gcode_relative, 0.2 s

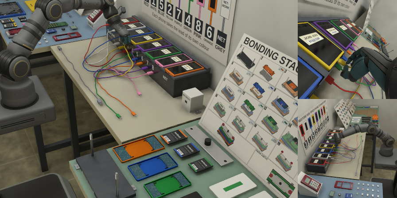R 588 98 85, 21 3 -98, 6 -100 -2, 1, tips 15 29 88, 16 48 88, 5 36 61. Base. Camera -89 -1355 802, 41 74 -54, 88 -47 2

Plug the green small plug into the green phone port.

G91 G1 X0.0 Y0.0 Z0.0 A0.0 B0.0 C0.0 S7.8
M100 (thumb) -0.4 -5.6 2.2
M100 (index) -1.3 6.3 3.4
